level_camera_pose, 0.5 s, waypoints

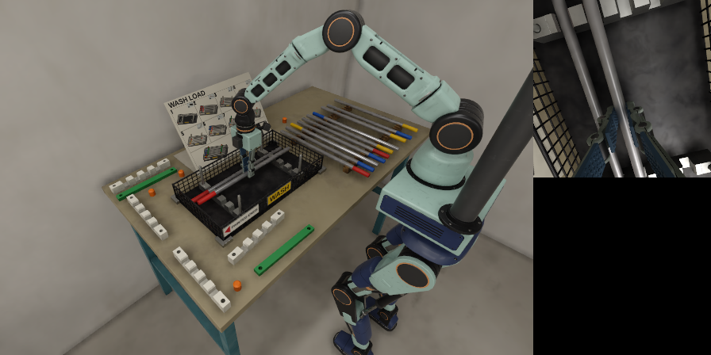R -76 697 850, 0 100 0, 70 0 -71, 16. Base. Camera 752, -1 65 76, 100 1 0
R481674462500600500570500429016 B500500500

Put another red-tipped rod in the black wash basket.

R481679462499600499570500429000
